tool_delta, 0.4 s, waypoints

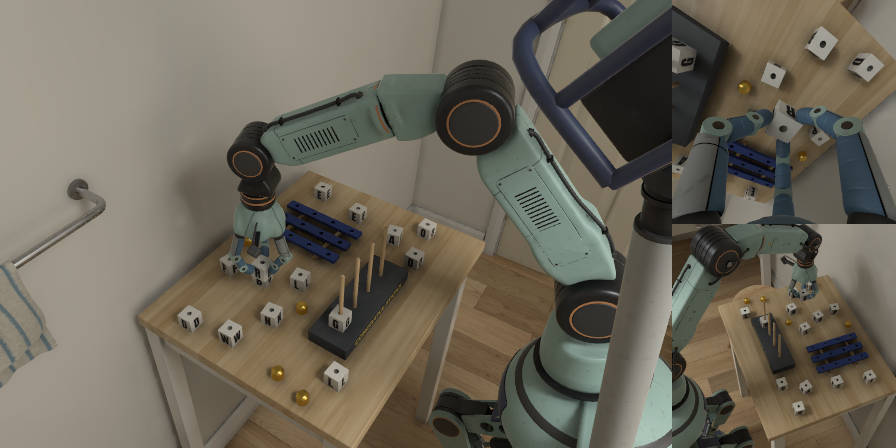R -118 756 750, -2 100 0, -87 -1 49, 33, tips 0 -24 146, 22 11 146, -22 11 147. Base. Camera 880, 2 66 75, 100 -3 0

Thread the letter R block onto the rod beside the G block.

R452380416501500505485t500501499i495498499m505498499
